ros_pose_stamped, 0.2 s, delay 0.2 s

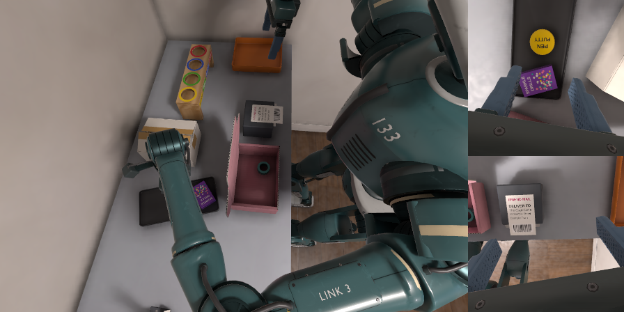R 304 -302 319, 17 3 -98, 17 -99 0, 110. L 539 95 181, 21 3 -98, 18 -98 1, 56. Base. Camera 328 267 756, 9 -41 -91, -99 -10 -5
right_pose: {position: {x: 0.3044, y: -0.3015, z: 0.3185}, orientation: {x: -0.992, y: -0.085, z: -0.087, w: 0.008}}
right_gripper: {position: 0.1100}
left_pose: {position: {x: 0.5385, y: 0.0945, z: 0.1805}, orientation: {x: -0.991, y: -0.088, z: -0.105, w: 0.006}}
left_gripper: {position: 0.0557}
base: {forward: 0.0000, left: 0.0000, turn_left: 0.000}

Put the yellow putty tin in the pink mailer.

right_pose: {position: {x: 0.3045, y: -0.3015, z: 0.3185}, orientation: {x: -0.992, y: -0.085, z: -0.087, w: 0.008}}
left_pose: {position: {x: 0.5562, y: 0.1037, z: 0.0977}, orientation: {x: -0.992, y: -0.074, z: -0.103, w: 0.005}}
left_gripper: {position: 0.0762}
base: {forward: -0.0002, left: 0.0000, turn_left: 0.000}
